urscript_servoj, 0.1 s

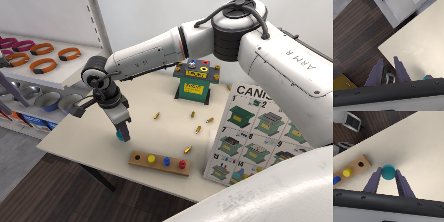R joints 99 7 -111 82 -79 71 -35, 469 7 59, 1 1 -100, 96 28 1, 43. L joints 93 33 -77 61 85 -104 -131, 588 273 198, 0 0 -100, 36 -93 0, 34. Torso joints 391. Base. Head -23 49. Camera 142 -30 508, 61 -26 -75, -39 -92 0
servoj([1.7215, 0.1261, -1.9304, 1.4333, -1.3702, 1.2467, -0.6079]) # right
rq_move(169) # right
servoj([1.6281, 0.5685, -1.3499, 1.0602, 1.4890, -1.8148, -2.2875]) # left
rq_move(187) # left
set_torso([0.391])
set_base([0.000, 0.000, 0.0000])
set_head([-0.3985, 0.8488])

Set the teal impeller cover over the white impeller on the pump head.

servoj([1.7610, 0.2320, -1.9024, 1.4516, -1.3388, 1.3101, -0.7964]) # right
rq_move(186) # right
servoj([1.6293, 0.5692, -1.3509, 1.0605, 1.4907, -1.8143, -2.2872]) # left
set_base([0.000, 0.000, 0.0003])
